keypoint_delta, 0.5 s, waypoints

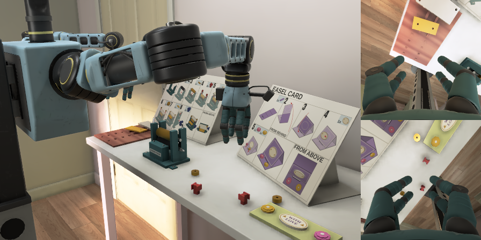R 134 296 883, -1 100 2, -37 2 -93, 33, tips 19 -25 131, 19 25 131, -19 25 131, -19 -25 131. L -262 293 1428, 0 100 0, 90 0 -43, 64, tips 19 40 131, 19 -40 131, -19 -40 131, -19 40 131. Base. Camera 479, -1 27 96, 100 3 0

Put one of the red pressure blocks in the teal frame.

R525531445502494520462498535t500500500i500500500m500500500r500500500 L500500500504500497496500501t500500500i500500500m500500500r500500500
